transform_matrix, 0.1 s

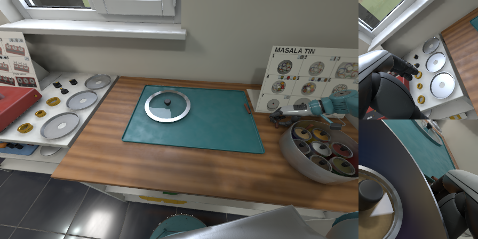R 452 -547 -1, 8 11 -99, 58 80 14, 1, tips 18 34 106, 19 58 107, 7 44 74. L 386 416 398, 0 0 -100, -100 0 0, 96, tips 15 12 123, 21 -106 124, 4 -106 125. Base. Head -11 50. Camera 169 -15 493, 62 -13 -77, -20 -98 0
right matrix: -0.812 0.578 0.081 0.452 0.584 0.804 0.114 -0.547 0.001 0.140 -0.990 -0.001; gripper: 0.001; thumb: 0.018 0.034 0.106; index: 0.019 0.058 0.107; middle: 0.007 0.044 0.074
left matrix: -0.001 -1.000 0.002 0.386 -1.000 0.001 -0.001 0.416 0.001 -0.002 -1.000 0.398; gripper: 0.096; thumb: 0.015 0.012 0.123; index: 0.021 -0.106 0.124; middle: 0.004 -0.106 0.125
base: 0.000 0.000 0.000
head: -0.199 0.881

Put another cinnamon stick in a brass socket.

right matrix: -0.813 0.577 0.080 0.457 0.583 0.805 0.112 -0.541 0.001 0.138 -0.990 -0.002; gripper: 0.000; thumb: 0.018 0.037 0.105; index: 0.019 0.055 0.106; middle: 0.007 0.043 0.072
left matrix: -0.001 -1.000 0.002 0.387 -1.000 0.001 0.000 0.416 0.000 -0.002 -1.000 0.398
